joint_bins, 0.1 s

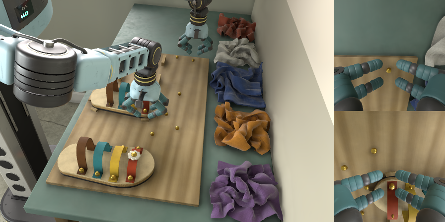R joints 88 27 -110 98 -95 70 73, 441 -74 41, 0 0 -100, -100 0 0, 19, tips 19 -18 109, 19 17 109, -19 17 109, -19 -17 109. L joints 81 44 -101 68 -90 71 25, 562 309 33, 0 0 -100, 100 0 0, 20, tips 18 18 109, 19 -18 109, -19 -18 109, -19 18 109. Torso joints 702. Base. Camera 569 -697 663, -7 72 -69, 99 14 4

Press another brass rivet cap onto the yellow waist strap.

127 126 131 111 133 130 113 45 128 128 128 128 128 128 128 128 128 128 128 128 128 128 128 128 128 128 128 48 128 128 128 128 128 128 128 128 128 128 128 128 128 128 128 128
